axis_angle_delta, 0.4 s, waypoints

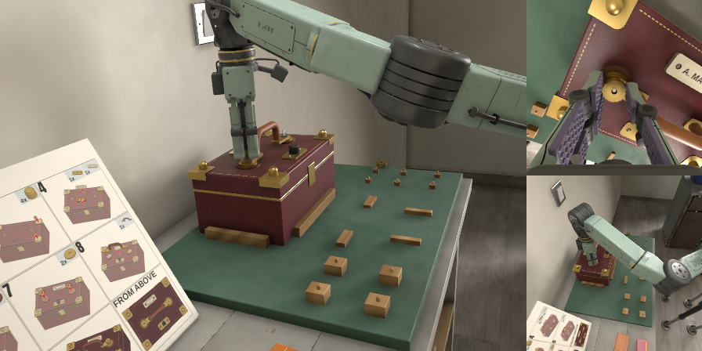R 786 143 982, 0 0 -100, 51 -86 0, 24. Camera 333 851 1223, 48 -81 -34, -87 -48 -8

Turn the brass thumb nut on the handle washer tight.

position: 0.0 -0.1 0.0; rotation: 0.00 0.00 1.00 40.7; gripper: 3.9
